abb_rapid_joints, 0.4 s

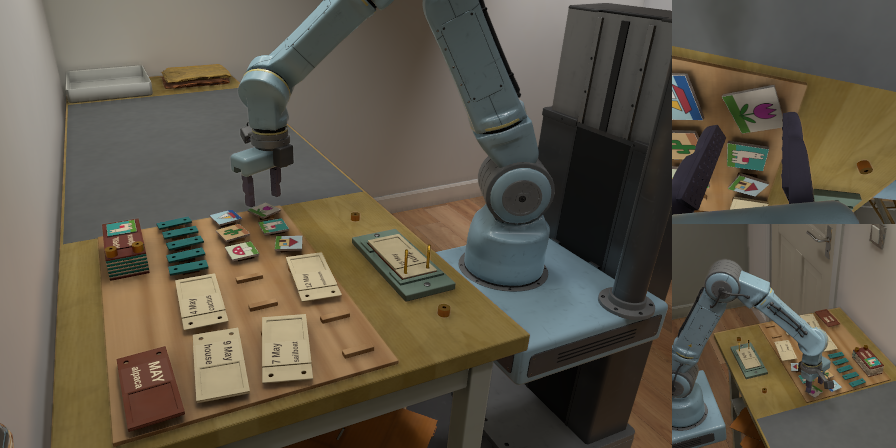R joints 26 20 1 113 -14 54 -155, 454 -191 827, 0 0 -100, -91 -42 0, 50. Torso joints 334. Camera 714 749 1247, -34 -83 -45, -92 38 -1
MoveAbsJ [26.3,20.1,0.5,113.2,-14.4,54.3,-154.8], vmax, fine, tool0;
g_MoveTo 50.4;
Set_torso [333.8];

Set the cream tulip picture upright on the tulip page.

MoveAbsJ [26.3,20.6,0.6,113.6,-14.1,53.1,-154.5], vmax, fine, tool0;
